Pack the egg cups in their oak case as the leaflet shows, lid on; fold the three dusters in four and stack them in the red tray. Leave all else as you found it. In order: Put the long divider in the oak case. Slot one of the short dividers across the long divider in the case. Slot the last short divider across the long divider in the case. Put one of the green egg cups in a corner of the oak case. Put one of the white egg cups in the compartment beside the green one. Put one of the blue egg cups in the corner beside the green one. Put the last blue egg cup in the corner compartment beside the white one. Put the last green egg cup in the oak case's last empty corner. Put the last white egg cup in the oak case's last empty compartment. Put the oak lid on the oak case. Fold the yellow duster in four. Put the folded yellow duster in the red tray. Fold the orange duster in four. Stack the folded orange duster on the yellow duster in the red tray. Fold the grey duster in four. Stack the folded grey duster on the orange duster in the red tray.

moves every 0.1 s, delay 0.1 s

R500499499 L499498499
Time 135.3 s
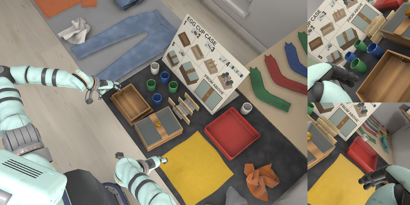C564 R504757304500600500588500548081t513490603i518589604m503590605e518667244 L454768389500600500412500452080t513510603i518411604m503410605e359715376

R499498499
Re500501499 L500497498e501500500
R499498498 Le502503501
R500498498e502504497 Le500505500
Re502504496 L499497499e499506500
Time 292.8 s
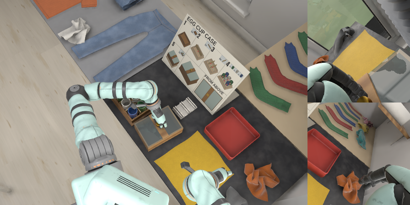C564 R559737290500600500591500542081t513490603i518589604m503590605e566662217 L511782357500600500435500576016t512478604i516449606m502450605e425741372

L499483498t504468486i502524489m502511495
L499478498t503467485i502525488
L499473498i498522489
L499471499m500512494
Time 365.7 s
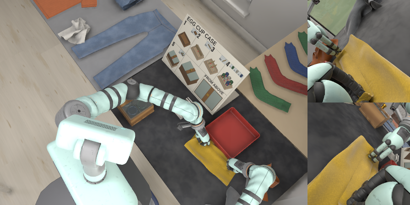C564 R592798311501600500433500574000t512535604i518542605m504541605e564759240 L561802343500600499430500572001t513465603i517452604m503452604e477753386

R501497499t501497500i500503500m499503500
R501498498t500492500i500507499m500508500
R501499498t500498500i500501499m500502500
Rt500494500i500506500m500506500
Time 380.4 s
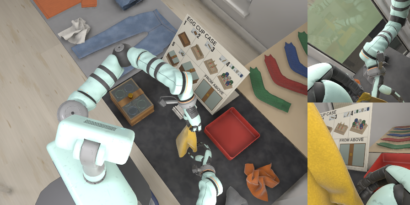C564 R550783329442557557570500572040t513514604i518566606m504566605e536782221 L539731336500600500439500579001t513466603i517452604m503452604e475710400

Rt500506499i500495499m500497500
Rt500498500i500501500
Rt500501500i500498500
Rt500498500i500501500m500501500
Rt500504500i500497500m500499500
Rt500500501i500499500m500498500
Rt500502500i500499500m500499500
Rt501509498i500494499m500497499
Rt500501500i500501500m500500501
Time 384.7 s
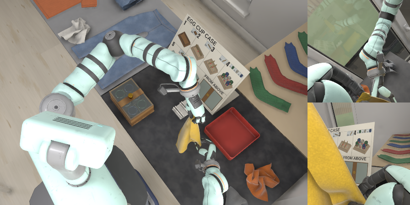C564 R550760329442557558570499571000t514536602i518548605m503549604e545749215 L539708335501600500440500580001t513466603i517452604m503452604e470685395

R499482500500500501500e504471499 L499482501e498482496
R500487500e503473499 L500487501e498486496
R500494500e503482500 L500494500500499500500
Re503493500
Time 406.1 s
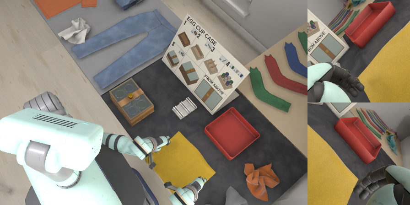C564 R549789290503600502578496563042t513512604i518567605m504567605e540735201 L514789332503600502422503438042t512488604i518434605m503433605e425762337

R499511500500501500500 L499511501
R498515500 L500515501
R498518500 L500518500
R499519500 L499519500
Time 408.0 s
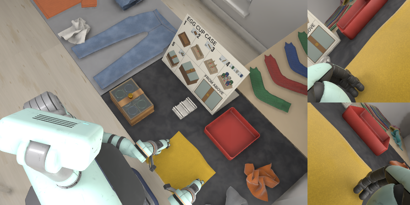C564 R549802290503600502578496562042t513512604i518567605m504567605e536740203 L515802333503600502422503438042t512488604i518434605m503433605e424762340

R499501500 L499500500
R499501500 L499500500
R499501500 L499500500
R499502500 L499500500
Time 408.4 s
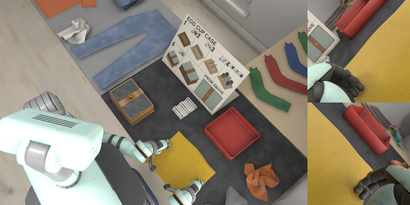C564 R549803290503600502578496562042t513512604i518567605m504567605e535740203 L515803333503600502422503438042t512488604i518434605m503433605e424762340

R499502500t500502500i500499500m500499500 L499501500t500498500i500502500m500501500
R499502500t500508500i500495500m500498500 Lt501492499i500506499m500503499
Rt500503500i500499500m500499500 L500501501t500497500i500502500m500501500
R500502500500500500500t501509499i500495499m500497499 L500502501t501491499i500506499m500504499
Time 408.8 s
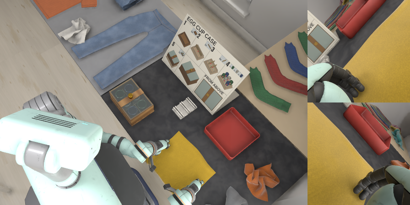C564 R549803290503600502578496562038t512514604i518564605m504565605e535740203 L514803333503600502422504438036t513485604i518437605m503435605e424762340

Rt501501500i500499500m500499500 Lt500501500i500499500m500500501
Rt501507500i500495500m500498500 Lt500495500i500503500m500502500
Rt502513498i500492499m500496499 L500501501t500501501i500498501
Rt502516497i500490498m500494499
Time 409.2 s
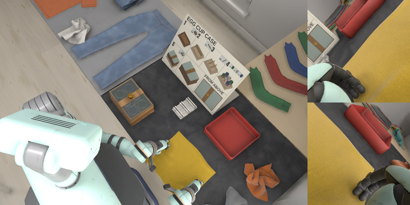C564 R548803290502600502578497562034t512516604i518562605m504564605e536740203 L514803333503600502422503438033t513483604i518438605m503436605e424762340

R501501500t502516496i499490498m500494499 Lt500500501i500501500
Rt501507499i500495500m500495500 Lt500493499i500506499m500503500
R500500500t500500501i500499501 Lt500499500i500501500m500502500
R499501501t499496502i500501501 Lt500499500
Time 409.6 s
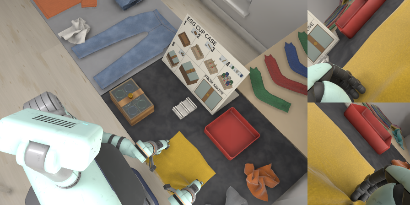C564 R549804290503600502578497562009t514532601i517551603m504557604e535740203 L515803333503600502422503438032t513483605i518440605m503438605e424762340

Rt499496502m500499501
R499502500t499495502i500502501 Li500499500
Ri500502501 Lt500499500i500502500
Rt499492502i500504501m500501501 Lt500493499i500506499m500502500
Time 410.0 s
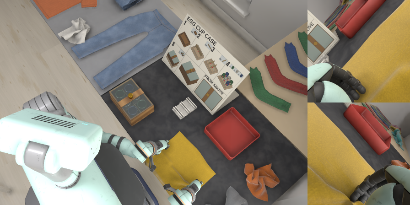C564 R549804290503600502578496562009t513531602i517551604m504556604e535740203 L515803333503600502422503438030t513482604i518439606m503439605e424762340

R499502500t499490502i500507501m500503501 Lt500499500i500502500m500500501
Rt499489502i500507501 Lt501492499i500505499m500503500
Rt499488502i501507501m500504501 Lt500501500i500498500m500501500
R499502499t500488502i501505500
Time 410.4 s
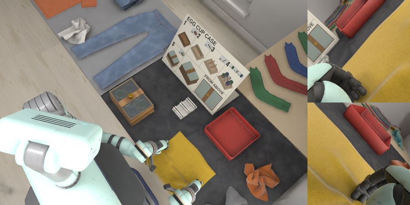C564 R549804291503600502578496562017t513528603i517557605m504557605e535740203 L514803333503600502422503438023t513478604i518444605m503441605e424762340

Rt500487502i501504500 Lt500503501
Rt500488502i500502500m500502500 Lt500503501
R499502499t500497501i500499500m499500500 Lt500500501i500501500m500501500
Rt501505499i499494499m500497499 Lt500492498i500506499m500503499
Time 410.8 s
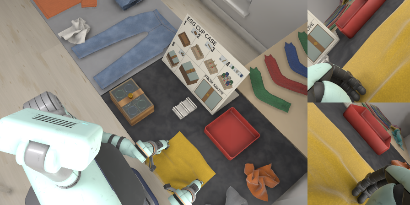C564 R549803291503600502578496562025t513523604i518561605m504560605e535740203 L515803333503600502422503438025t513479604i518441605m503441605e424762340

Rt501513497i499490498m500494499 Lt501485496i499511498m500506499
Rt502517495i499488497m500493498 Lt501483495i499511497m500506498
R500501501 Lt501489497m500505499
Rt501509497i500494498m500496499 L500500500t501493498i500505498m500504499
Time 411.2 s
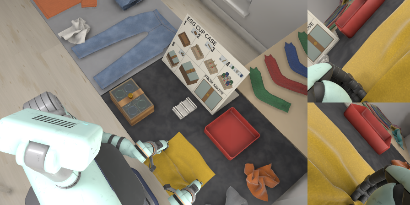C564 R549804290503600502578496562005t514535601i517551603m503554603e535740203 L515804333503600502422503438003t514465601i517452603m503447604e424762340

R499500500t500504499i500497499 Lt500498500i500502500m500502500
Rt500501501i500498500m500499501 L499500500t500501501i500500501m500501501
R499501499t499498502i500500501m500500501 L499501500t499504502i500499501
Rt499497502i500501501 Lt499504502
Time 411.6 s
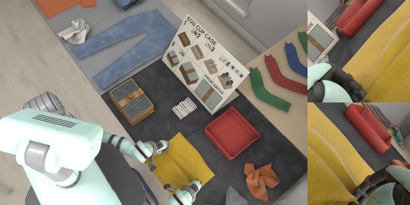C564 R549804290503600502578496562002t514536601i517550603m503552603e535740203 L515804333503600502422504438002t514465601i517452604m503448604e424762340

Rt499496502m500500501 Lt499504502
R499502500t499495502 Lt499505502i501498501m500500501
Ri500501501
Rt499493502i501502501m500501501 Lt499506502i500497501m500499501
Rt499494502i501504501m500502501 Lt499504501
R499501500t500498501i500501501m500501501 L499501500t500499500i500501500m500500501
Rt500503499i500498499m500499500 Lt500497499i500503499m500501500
Rt500505499i500496499
R499502499t501510497i500493498m500496499 Lt501492497i500505498m500503499
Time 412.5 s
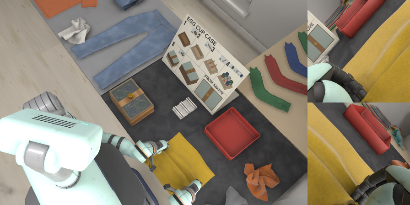C564 R549804290503600502578496562004t513534603i517551605m503551604e535740203 L515804333503600502422504438004t513466603i517451604m503449604e424762340

Rt501511496i500492498m500496499 Lt501488495i500508497m500504498
Rt501511495i499492497m500496499 L499501500
Ri499491497m500495499 Lm500503499
Lt501489496
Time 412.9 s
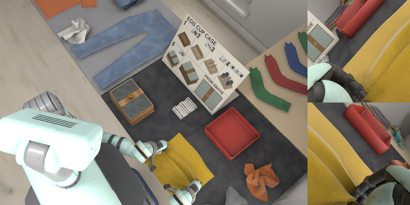C564 R549804290503600503578496562000t513537602i517549604m503549604e535740203 L515804333503600502422504438000t514464602i518453604m503451603e424762340

Rt501511496 L499501500
Rt501511495 Lm500503500
Rt501512495i500490496 Lt501489495i499508497
Rm501496498
hold
R499502500 Lm501503499
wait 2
R499495500 L500495501500500501500
R499487500499501502500 L500487502499501501500
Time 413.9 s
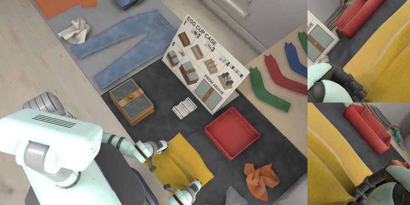C564 R549804290503600502578496562000t514538602i518549604m504549604e535740203 L515804333503600502422504438000t514464602i517452604m504452604e424762340

R500479500499501502500 L501478502499501501500
R501474500499501502500 L502473503499501502500
R501472501498501501500 L504472504499501502500
R502472502e510491502 L505472505499501501500e511499499
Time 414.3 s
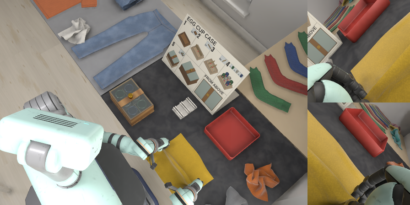C564 R549796290500600501579499561000t514538602i518549604m504548604e537738202 L515796333501600501421501439000t514464602i517453604m504452604e425762339

R506472505499500501500 L507472507e515497509
R509473508 L510473508t501489495e519496515
R511475510500500500500 L511475510e521495517
R514476511 L512477511e521494516
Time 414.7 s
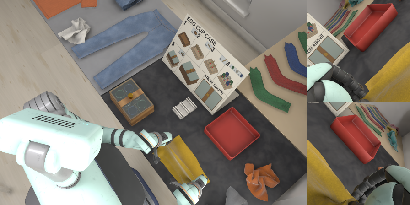C564 R552784292499600500579501561000t514538602i518549604m504548604e542735204 L519784336500600500420500439000t514463602i517452604m504452604e431761341

R515479511 L514479511e522492516
R516481512 L515481512e523490518
R518483514 L518484514e524487523
R519485515 L520485515500500500500e524484527
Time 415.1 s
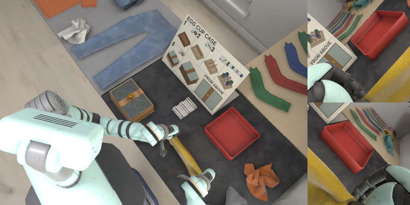C564 R559776297500600500579500561000t514538602i518549604m504548604e547731209 L526775341500600500420500439000t514463602i517452604m504452604e440758349

R520488516 L520488516e523482528
R520492517 L520491517e520481525
R520495516 L520495517e517484519
R520497515 L520497516e516486513
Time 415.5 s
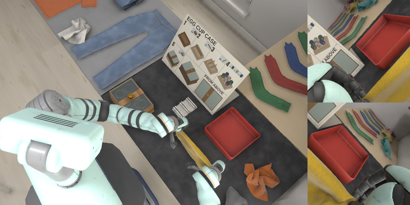C564 R568771305499600500579501561000t514538602i518549604m504548604e552729216 L535771348499600500420499439000t514463602i517452604m504452604e450750360

R521498516 L520498516
R521498516 L521498517
R521498516 L521499517
R520498516 L520499516
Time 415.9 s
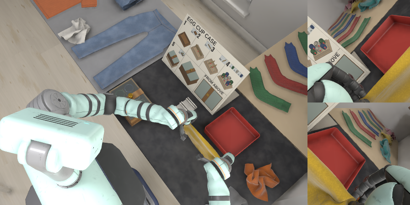C564 R578771312499600500579501561000t514538602i518549604m504548604e555727223 L545770356499600500421499439000t514463602i517452604m504452604e457744365

R516498513 L516498513
R511498509 L511498509
R505498504
L500498500
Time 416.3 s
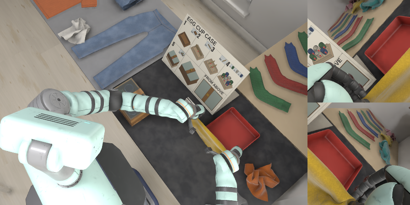C564 R585771318499600500579501561000t514538602i518549604m504548604e556726230 L552770362499600500421499439000t514463602i517452604m504452604e463740367

hold
hold
hold
hold
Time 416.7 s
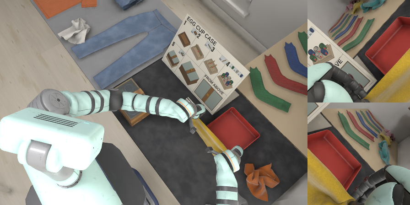C564 R586771318500600500579500561000t514538602i518549604m504548604e556726230 L553770362499600500420499439000t514463602i517452604m504452604e463740367

hold
hold
hold
hold
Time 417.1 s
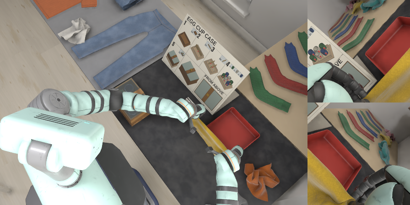C564 R586771318500600500579500561000t514538602i518549604m504548604e556726230 L553770362499600500420499439000t514463602i517452604m504452604e463740367

R499504501 L499504500
R500510501 L499511500501500499500
R497514499501500498500 L496515499501500498500
R493515496502500496500 L493516496502500497500e491506502
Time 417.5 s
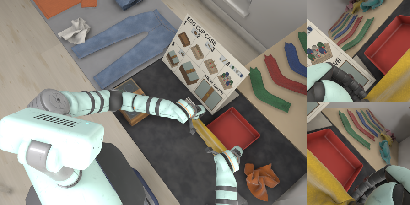C564 R586774318500600500579500561000t514538602i518549604m504548604e555728230 L553774362500600501421501439000t514463602i517452604m504452604e461741366

R488515491503500496500 L488515492503500495500e487508501
R484515488504500495500 L483515488503500495500
R483515488505500494500 L482515487504500494500
R483516488505500493500 L483516489505500493500
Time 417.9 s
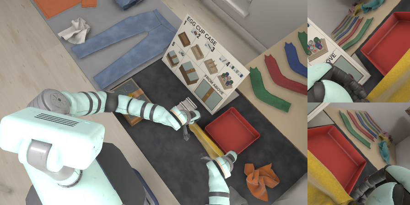C564 R582780315506600504579493561000t514538602i518549604m504548604e551732225 L549780359506600504421507439000t514463602i517452604m504452604e456744366

R484516489505500493500 L485515490505500493500
R484516490506500492500 L485516490506500493500
R484515489506500492500 L484515489506500492500
R484514488506500492500e481512485 L484514488506500492500e484508496
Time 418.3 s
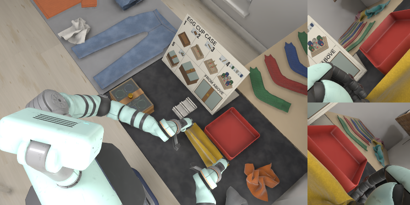C564 R575789310518597514577477559000t514538602i518549604m504548604e541741215 L542789354518597514423523441000t514463602i517452604m504452604e445751363

R484514488506500492500e480511486 L484514488506500492500e485507496
R483514488506500492500e478512486 L483514489506500492500e484508494
R482513488507501491500e476512487 L482513488506500491500e484508493
R482512488507500491500e475512487 L482512488506500491500
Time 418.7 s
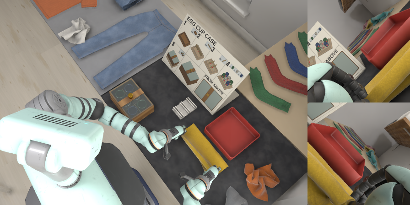C564 R569795305528594521574465557000t514538602i518549604m504548604e534744210 L536795349528593522426535443000t514463602i517452604m504452604e440753362

R482511487506500491500e474510488 L482512487506500491500
R483510487506500491500 L482511487506500492500
R486508490505500493500 L486508490505500494500
R490505493503500495500 L490505493503500495500
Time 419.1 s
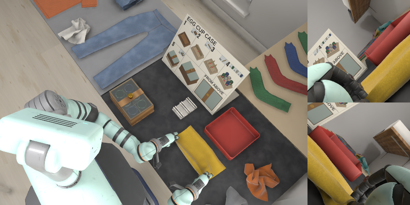C564 R562800300540587530569450553000t514538602i518549604m504547604e523748204 L529800344540587530431550447000t514463602i517452604m504452604e433756357

R495502497
R498500499501500499500 L498500499
hold
hold
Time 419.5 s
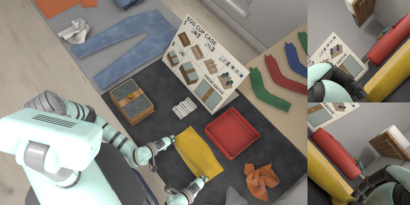C564 R560802298543584533567445551000t514538602i518549604m504547604e520750203 L526801342544584533434555449000t514463602i517452604m504452604e432757356

R500493501498500502500 L500494501499500502500
R500488501496500505500 L500489501497500505500
R501485501495501507500 L500484501495500508500
R501482501494500509500 L500482501494500509500
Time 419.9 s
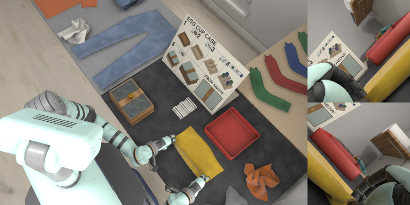C564 R560799298539587530569451553000t514538602i518549604m504547604e522748202 L526799342539587530431549447000t514463602i517452604m504452604e431757357

R500481501493500510500 L501481501494500509500
R500480501493500509500 L501480501494500509500e505499503
R500480500493500509500 L500480501493500509500e506499502
R500480500493500509500 L500480501493500509500e506500499
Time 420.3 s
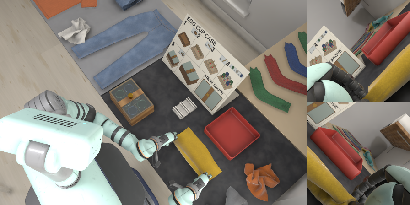C564 R560791299527594520575467557000t514538602i518549604m504547603e529745203 L527791342526594521425533443000t514463602i517452604m504452604e433756358

R500480501493500509500 L500480501494500509500e507500496
R500481501493500509500 L500482501494500508500e508500494
R500485501495500507500 L500485500495500506500e507501494
R500490500497500504500 L499489500497500505500e506501495
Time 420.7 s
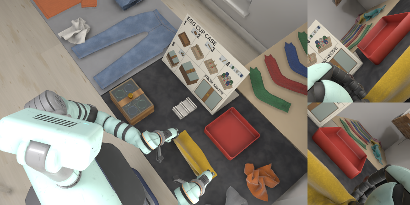C564 R560784299515598511578481559000t514538602i518549604m504547603e534742205 L527785342515598512422519441000t514463602i517452604m504452604e435756356

R499494500498500502500 L499494500
hold
R499498500
hold
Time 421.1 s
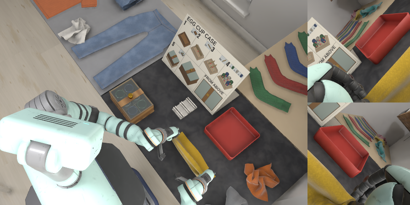C564 R560782299511599508579486560000t514538602i518549604m504547603e535742206 L527782342511599509421514441000t514463602i517452604m504452604e436757355

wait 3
R495501497 L495501497
R490503494e497499493 L491503494500499500500
R486506491 L487506491499499500500
R485508489 L484508489
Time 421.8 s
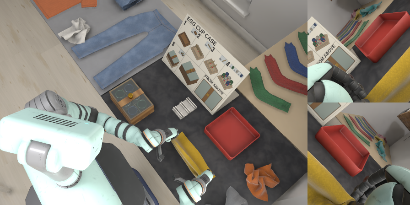C564 R558783297511599508579486560000t514538602i518549604m504547603e535742205 L525783341511599509421514440000t514463602i517452604m504452604e435757354

R484510489501499499500 L484511489500500499500
R485512489 L485513490
R486514490501500499500 L486514490501500499500
R486515491 L486515490501500498500e489501500
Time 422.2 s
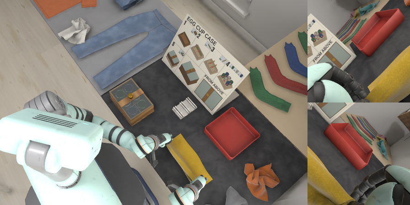C564 R551789292512599509578485560000t514538602i518549604m504547603e528743199 L518789335512599509422515440000t514463602i517452604m504452604e428759352

R486515491501500499500 L486515491e490500501
R487515490501500498500 L486515491500500499500e490501499
R487515490 L487514491e491501497
R487514491 L488514492e492501497
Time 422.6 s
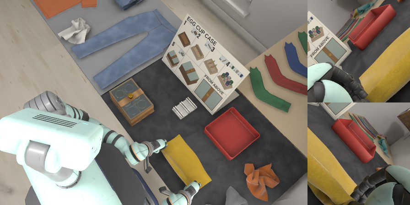C564 R547795288514598511578483560000t514538602i518549604m504547603e524744196 L513796332514599510422517440000t514463602i517452604m504452604e424759352

R490511494 L490511494e494501498
R493507496t501511495m500497499 L492507495500500500500e496501498
R495503497t500506497i499493498m500499500 L495503497t500494498i500506499m500501500
R497500498t500496501i499499500m500502501 L497500499t499504501i500499500m500498500
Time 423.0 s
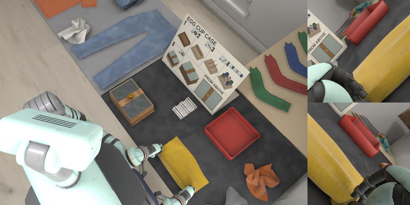C564 R542801285514598511578482560000t514538602i518549604m504547603e520744194 L509801329514599510422517440000t514463602i517452604m504452604e421760351

R497498498t499487502i500505501m500508502 L497499499t498512502i500493501m500493501
R497497498t499489503i500503501m500505502 L497498498t498510502i500495501m500496501
R497497499t499486502i500509501m500509501 L497497498t499513502i500491501m500492501
R498496499t500495500i500502500m500502500 L497496499t500506501i500497501m500497501
